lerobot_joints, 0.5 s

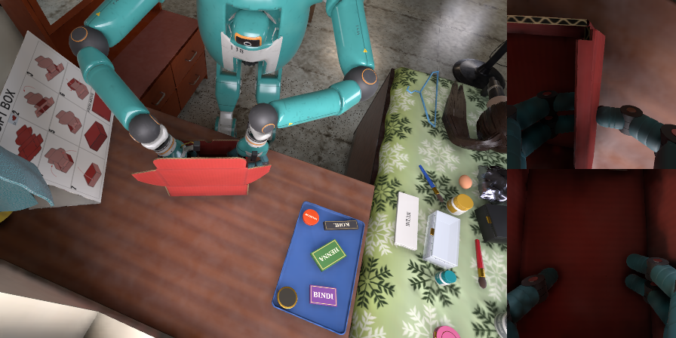R joints 72 56 -58 86 96 -65 29, 531 -140 21, -1 47 -88, 99 13 6, 70, tips 0 -43 144, 12 43 146, -12 43 145. L joints 82 32 -62 86 70 -84 -18, 505 2 25, 2 -15 -99, -9 98 -15, 10, tips 0 12 126, 12 -15 131, -12 -16 131. Torso joints 433. Base. Camera 966 -8 796, -51 4 -86, -3 100 6
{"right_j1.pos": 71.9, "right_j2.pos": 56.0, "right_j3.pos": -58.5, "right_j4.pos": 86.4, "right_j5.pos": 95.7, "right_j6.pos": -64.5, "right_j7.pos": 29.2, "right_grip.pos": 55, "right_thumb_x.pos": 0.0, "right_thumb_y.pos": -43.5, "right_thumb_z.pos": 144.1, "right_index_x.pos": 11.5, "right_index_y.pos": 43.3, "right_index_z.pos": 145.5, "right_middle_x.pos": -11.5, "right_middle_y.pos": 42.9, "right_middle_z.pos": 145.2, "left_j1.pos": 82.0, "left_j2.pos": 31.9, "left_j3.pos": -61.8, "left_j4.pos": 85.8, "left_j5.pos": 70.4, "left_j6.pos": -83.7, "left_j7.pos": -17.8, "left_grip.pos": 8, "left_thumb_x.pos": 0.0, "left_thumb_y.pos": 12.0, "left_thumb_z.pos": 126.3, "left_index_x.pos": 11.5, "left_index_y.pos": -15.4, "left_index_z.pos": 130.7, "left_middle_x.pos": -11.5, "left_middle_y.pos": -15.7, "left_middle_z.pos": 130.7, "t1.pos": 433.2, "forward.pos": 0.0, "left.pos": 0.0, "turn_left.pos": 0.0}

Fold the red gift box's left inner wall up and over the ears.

{"right_j1.pos": 73.5, "right_j2.pos": 58.5, "right_j3.pos": -54.8, "right_j4.pos": 88.2, "right_j5.pos": 101.0, "right_j6.pos": -69.2, "right_j7.pos": 28.5, "right_grip.pos": 57, "right_thumb_x.pos": 0.0, "right_thumb_y.pos": -45.3, "right_thumb_z.pos": 145.1, "right_index_x.pos": 11.5, "right_index_y.pos": 45.3, "right_index_z.pos": 146.5, "right_middle_x.pos": -11.5, "right_middle_y.pos": 42.1, "right_middle_z.pos": 147.6, "left_j1.pos": 82.0, "left_j2.pos": 32.0, "left_j3.pos": -61.7, "left_j4.pos": 85.9, "left_j5.pos": 70.3, "left_j6.pos": -83.6, "left_j7.pos": -17.8, "left_grip.pos": 0, "left_thumb_x.pos": 0.0, "left_thumb_y.pos": -0.2, "left_thumb_z.pos": 119.7, "left_index_x.pos": 11.5, "left_index_y.pos": -1.1, "left_index_z.pos": 122.7, "left_middle_x.pos": -11.5, "left_middle_y.pos": -0.5, "left_middle_z.pos": 122.5, "t1.pos": 432.8, "forward.pos": 0.1, "left.pos": 0.0, "turn_left.pos": 0.0}
